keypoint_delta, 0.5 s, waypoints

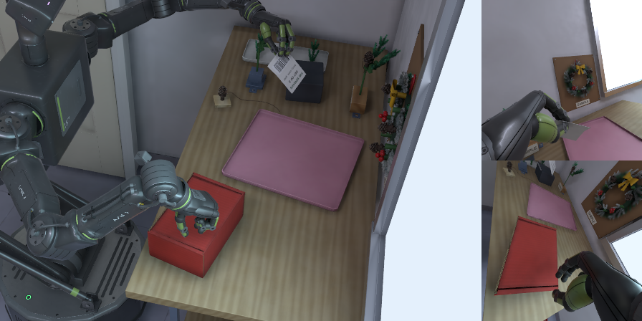R -51 1078 883, -9 99 -9, 82 12 56, 21, tips 15 29 124, 23 65 126, 7 64 126, -10 40 66, -22 39 60. L 162 1013 1472, 24 67 -70, -77 57 28, 0, tips 15 -42 124, 23 -52 125, 6 -62 125, -10 -42 58, -21 -41 53. Base. Camera 2051, 4 70 71, 100 -5 0

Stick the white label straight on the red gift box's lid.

R500500500496500497504501502t500500501i500500500m500500500r500500500l500500500 L459507389491489487493490490t501495499i500503499m500502499r500500500l500500500 B500500500
